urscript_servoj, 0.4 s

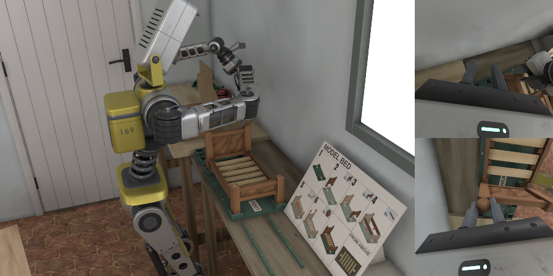R joints 87 -14 -84 59 -96 94 145, 435 142 199, 0 0 -100, -95 -32 0, 28. L joints 93 76 -79 110 -88 63 6, 500 294 316, 56 -32 -76, -50 -87 0, 33. Torso joints 447. Base. Camera -134 -1393 933, 22 87 -44, 96 -28 -6
servoj([1.5167, -0.2524, -1.4626, 1.0344, -1.6785, 1.6450, 2.5265]) # right
rq_move(189) # right
servoj([1.6168, 1.3191, -1.3715, 1.9159, -1.5371, 1.0972, 0.0988]) # left
rq_move(179) # left
set_torso([0.447])
set_base([0.000, 0.000, 0.0000])

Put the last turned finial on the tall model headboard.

servoj([1.5164, -0.2527, -1.4624, 1.0338, -1.6789, 1.6452, 2.5436]) # right
rq_move(157) # right
set_base([0.000, 0.000, 0.0002])
